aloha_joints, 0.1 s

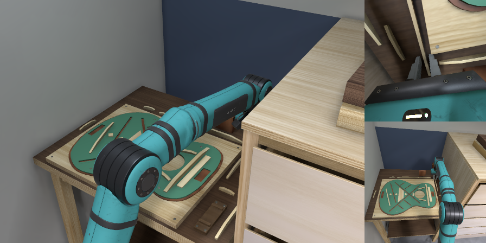R joints 26 24 75 0 81 -6, 811 -359 -7, 0 0 -100, 33 94 0, 21. Camera -284 -397 822, 80 20 -56, 23 -97 -2
[0.446, 0.411, 1.316, -0.004, 1.411, -0.109, 0.19]

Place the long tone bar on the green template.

[0.447, 0.412, 1.314, -0.003, 1.413, -0.101, 0.00]
